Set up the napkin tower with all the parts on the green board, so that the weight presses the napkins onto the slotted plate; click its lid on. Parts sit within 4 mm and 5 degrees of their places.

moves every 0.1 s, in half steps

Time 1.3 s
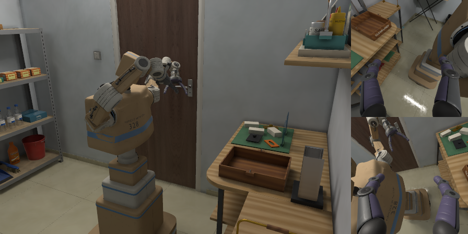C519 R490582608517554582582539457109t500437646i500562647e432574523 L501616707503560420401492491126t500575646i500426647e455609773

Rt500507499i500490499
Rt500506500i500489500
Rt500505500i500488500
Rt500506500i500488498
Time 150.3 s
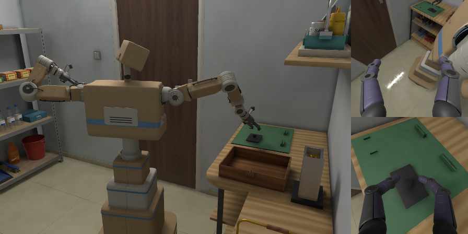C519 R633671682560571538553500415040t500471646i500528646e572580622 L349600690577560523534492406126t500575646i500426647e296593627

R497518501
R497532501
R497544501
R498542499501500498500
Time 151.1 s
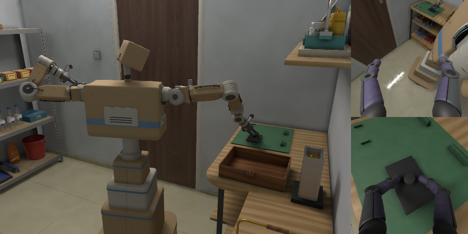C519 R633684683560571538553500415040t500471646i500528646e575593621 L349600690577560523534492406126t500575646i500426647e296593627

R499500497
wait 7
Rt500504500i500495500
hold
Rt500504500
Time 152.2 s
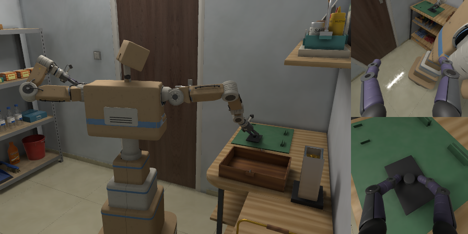C519 R633684683560570538553500415034t500474646i500525646e575593621 L349600690577560523534492406126t500575646i500426647e296593627

Rt500504500i500495500
Rt500504500i500495500
Rt500504500
Rt500504500i500495500
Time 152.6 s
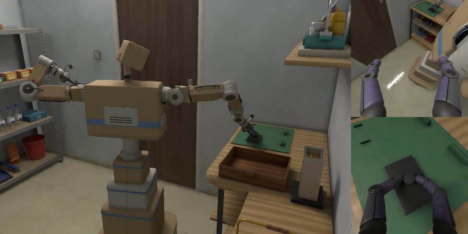C519 R633684683560570538553500415024t500479646i500519646e575593621 L349600690577560523534492406126t500575646i500426647e296593627

Rt500504500i500495500
Rt500499500i500499500
Rt500509497i500485494
Rt500519492i500472486
Rt500526487i500464479
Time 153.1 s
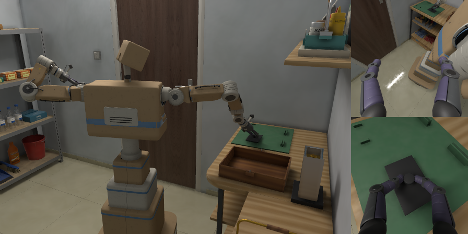C519 R633684683560570538553500415019t500481645i500517646e575593621 L349600690577560523534492406126t500575646i500426647e296593627

R497492497t500525488i500465480
R497484497t500525488i500464480
R498468499
R498452499
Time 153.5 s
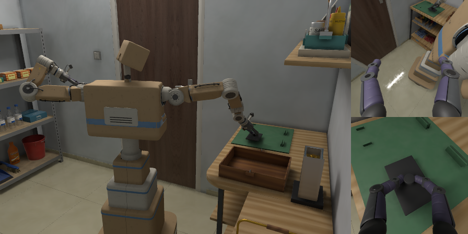C519 R633680683560570538553500415018t500482645i500516646e574590621 L349600690577560523534492406126t500575646i500426647e296593627

R499432502500496500500
R498416506500490500500
R497402509500482500500
R496398511500476500500
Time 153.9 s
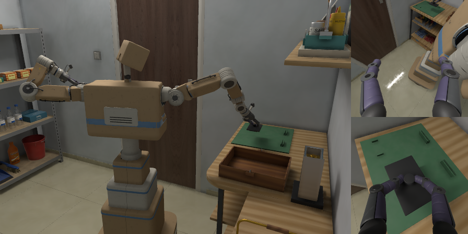C519 R632663684556570543561500421018t500482645i500516646e570575622 L349600690577560523534492406126t500575646i500426647e296593627

R495396513500472500500
R496396516498470499500
R496396516498470499500
R496396516500470500500
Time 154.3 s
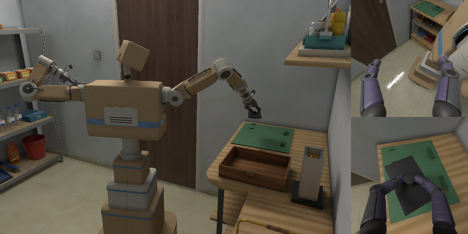C519 R631641688546571554576499436018t500482645i500516646e564562619 L349600690577560523534492406126t500575646i500426647e296593627

R497402514502470501500
R497414514500474500500
R497432509501480498500
R497452508501486498500
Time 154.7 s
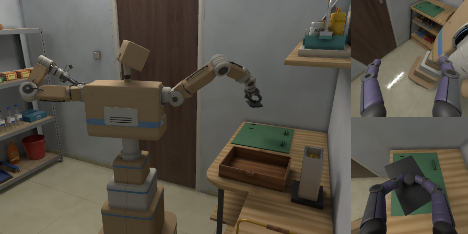C519 R630625691537570561586499450018t500482645i500516646e560557618 L349600690577560523534492406126t500575646i500426647e296593627

R499474502
R500488500
hold
hold
B500500499
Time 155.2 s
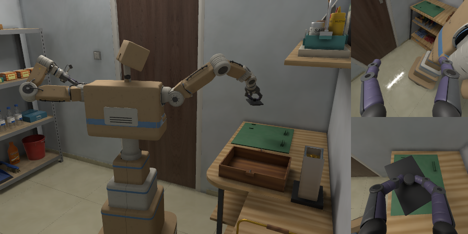C519 R631623691536570562587499451018t500482645i500516646e559556618 L349600690577560523534492406126t500575646i500426647e296593627

B495497492
B487493479
B478488463
B470485450
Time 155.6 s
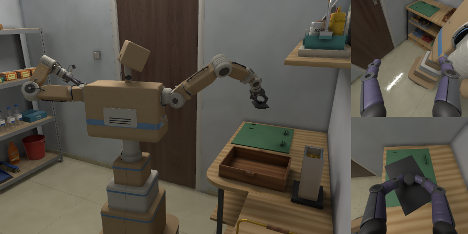C519 R637623669541570558583498444018t500482645i500516646e560556605 L356601689579560517526492404126t500575646i500426647e298593629

B463481438
B458479431
B456478427
B457479428
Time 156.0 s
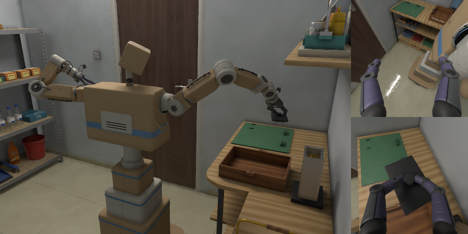C519 R645623607551570549570499429018t500482645i500516646e556556562 L374600684580560500506492400126t500575646i500426647e304593638

B459480431
B463482440
B470484450
B479488464
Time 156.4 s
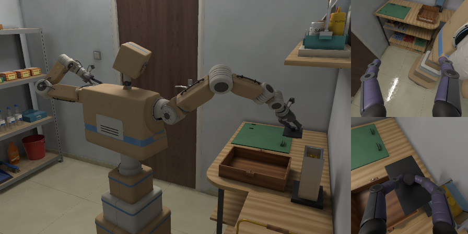C519 R641623556559570540557499418018t500482645i500516646e546556524 L387600676579560487490493401126t500575646i500426647e312593644

B487493478
hold
hold
hold
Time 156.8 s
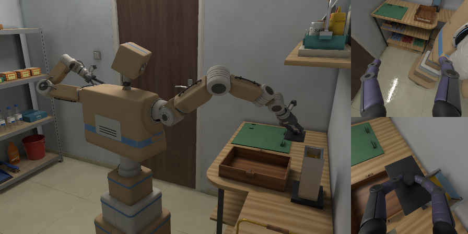C519 R640623549560570539555499417018t500482645i500516646e543556516 L389601676579560485487492401126t500575646i500426647e313593645

hold
hold
hold
hold
hold
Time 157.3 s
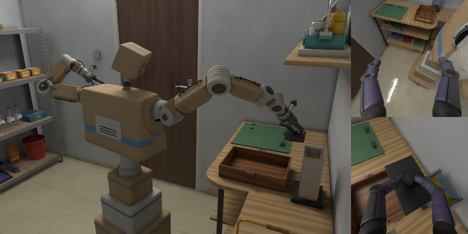C519 R640623549560570538555499417018t500482645i500516646e543556516 L389600676579560485487492401126t500575646i500426647e313593645

R503498490
R509498477
R519500459500498500500
R527502444
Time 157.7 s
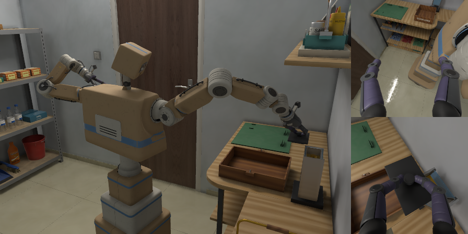C519 R644624543559570539556499417018t500482645i500516646e545558515 L389600676579560485487492401126t500575646i500426647e313593645

R532504433502498500500
R533504429502498502500
R533504431
R530508438500498500500
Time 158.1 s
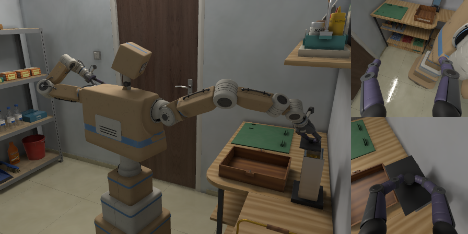C519 R651626529558571541557501418018t500482645i500516646e550569512 L389600676579560485487492401126t500575646i500426647e313593645

R519512461
R508514481
R499508494
hold
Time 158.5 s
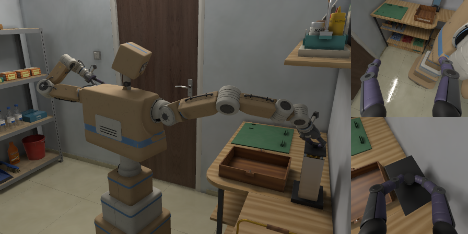C519 R653629525558571541558500418018t500482645i500516646e553575512 L389600676579560485487492401126t500575646i500426647e313593645

hold
hold
R500500500
R500502500498500500500
R498506500
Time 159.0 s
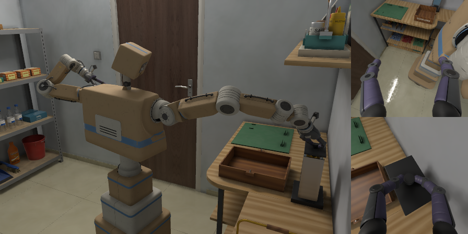C519 R653629525558571541558500418018t500482645i500516646e553575512 L389600676579560485487492401126t500575646i500426647e313593645

R498510500
R498512500
R498512500
R498512500
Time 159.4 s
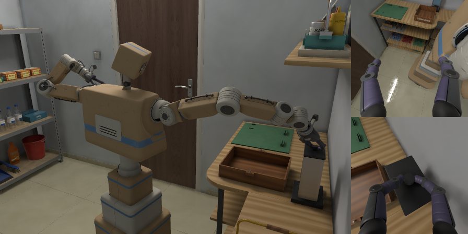C519 R653632525558571540558500418018t500482645i500516646e554576512 L389600676579560485487492401126t500575646i500426647e313593645

R498516500
R498522500
R500528500
R500530498
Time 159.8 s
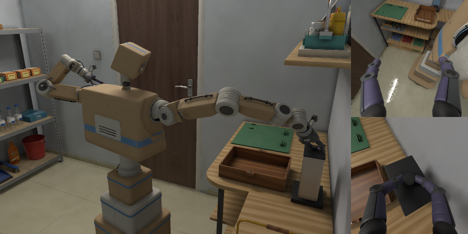C519 R653633525559570541558499418018t500482645i500517645e554577511 L389601676579559485487492401126t500575646i500426647e313593645

R500532500
hold
hold
R500536500
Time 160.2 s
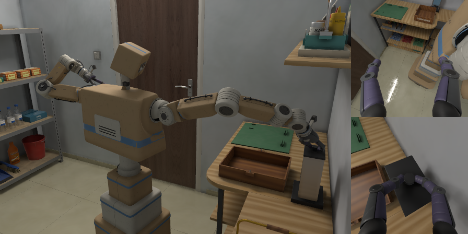C519 R653633525559569541558498418018t500482645i500517645e554577511 L388601676579559485487492401126t500575646i500426647e313593645

R500540500
R500544500
R500546500
hold
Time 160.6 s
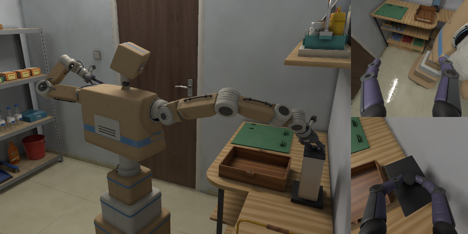C519 R653633525560569541558498418018t500482644i500517645e554578511 L388601676579559485487492401126t500575646i500426647e313593645

R502546498
hold
hold
R500538500
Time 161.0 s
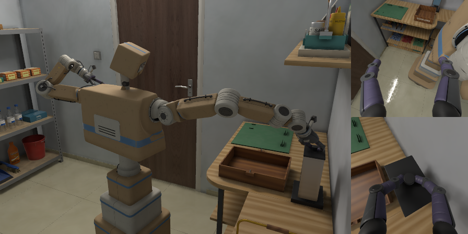C519 R653633525560569541558498419018t500482644i500517645e554579511 L388601676579559485487492401126t500575646i500426647e313593645

R500530500
R500524500
R500516500
R500508500
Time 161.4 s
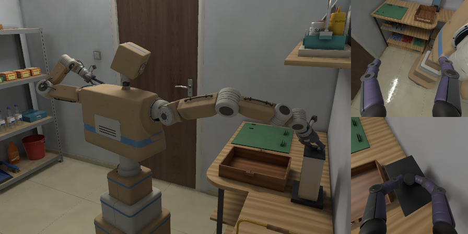C519 R653633525559570541558499418018t500482644i500516645e554577511 L389601676579560485487492401126t500575646i500426647e313593645

R500502500
R500496500
R500490500
R500488500
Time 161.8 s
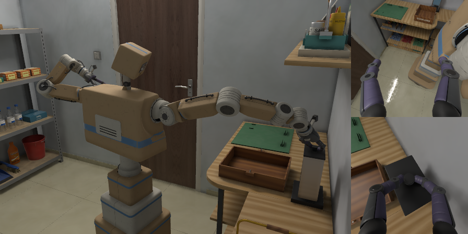C519 R653632525557571540558500418018t500481645i500516645e554576512 L389600676579560485487492401126t500575646i500426647e313593645

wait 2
Rt500520492i500472487
Rt500507498i500490497
Rt500499500i500501500
Rt500497500i500503500
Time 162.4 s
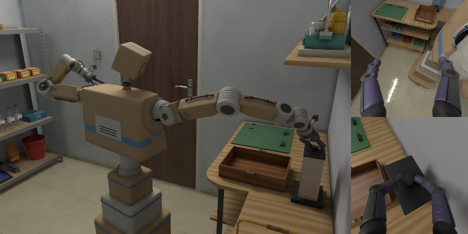C519 R653632525557571540558500418022t500479646i500518646e554576512 L389600676579560485487492401126t500575646i500426647e313593645

Rt500496500i500505500
Rt500486500i500516500
Rt500488500i500514500
Rt500492500i500510500
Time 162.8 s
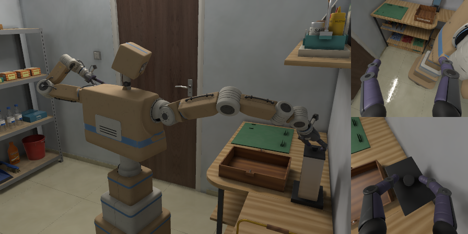C519 R653631525558571540558500418047t500467646i500531646e554576512 L389600676579560485487492401126t500575646i500426647e313593645

hold
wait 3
R498494500
R498484500
R496474499
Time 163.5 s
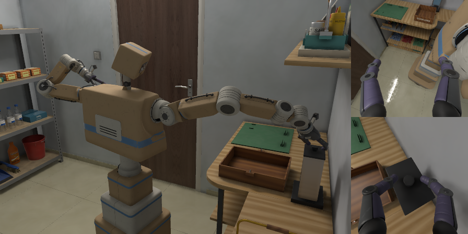C519 R653630525558571540558500418049t500466646i500532646e554576512 L389600676579560485487492401126t500575646i500426647e313593645

R494456497
R487442494
R465438480
R441440461
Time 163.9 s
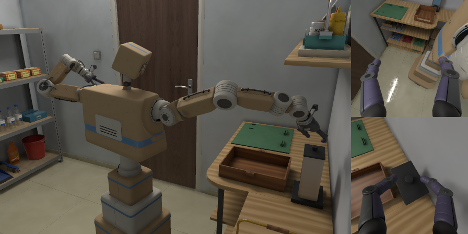C519 R649619522558571540558499418049t500466646i500532646e550570511 L390600676579560485487492401126t500575646i500426647e313593645

R422448446
R416460440
R418468444
R429474453
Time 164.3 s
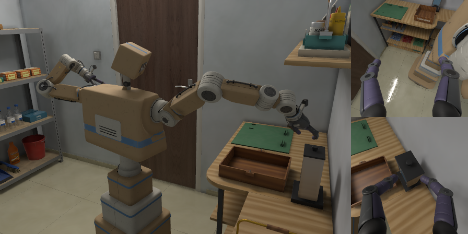C519 R632611510558570540557499418049t500466646i500532646e535560504 L389600676579560485487492401126t500575646i500426647e313593645

R449480464
R467486478
hold
R496496499
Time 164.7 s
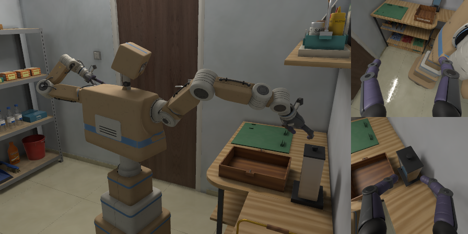C519 R626609506558571540558500418049t500466646i500532646e528557501 L389600676579560485487492401126t500575646i500426647e313593645

hold
hold
hold
hold
